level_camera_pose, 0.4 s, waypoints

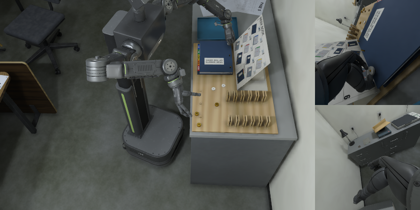R 70 1107 752, 83 53 -19, -44 41 -80, 81, tips 13 -10 103, 18 89 104, 3 90 105, -11 90 102, -24 88 86. L 388 1570 1576, 35 93 -5, 8 2 100, 9, tips 15 -23 91, 15 -52 92, 5 -37 57, -9 -35 50, -18 -33 46. Base. Camera 1624, -7 82 57, 100 8 0
R518777438583553481456541420081t500500500i500500500m500500500r500500500l500500500 L597892644535593495508502600009t500500500i500500500m500500500r500500500l500500500 B500500500

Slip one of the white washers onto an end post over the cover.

L597895644536593495508502600000t500496498i501504498
